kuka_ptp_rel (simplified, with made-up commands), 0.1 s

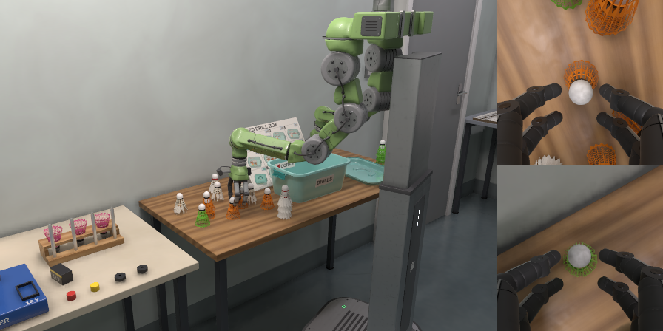R joints 34 3 46 35 12 -66 121, 542 -541 68, 33 -33 -88, -71 -71 0, 42, tips 18 -29 146, 18 29 147, -18 29 147, -18 -29 146. L joints 11 -15 44 68 138 117 -87, 458 287 73, 3 7 -100, 81 -59 -2, 42, tips 19 29 147, 18 -29 147, -18 -29 147, -18 29 147. Torso joints 827. Base. Camera -568 1626 791, 55 -77 -32, -81 -58 -1

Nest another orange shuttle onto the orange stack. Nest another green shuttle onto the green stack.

R: GRIP(41.7)
L: PTP_REL {A1 0.24, A2 -0.29, A3 0.06, A4 0.42, A5 0.53, A6 -0.18, A7 -0.19}
L: GRIP(41.7)
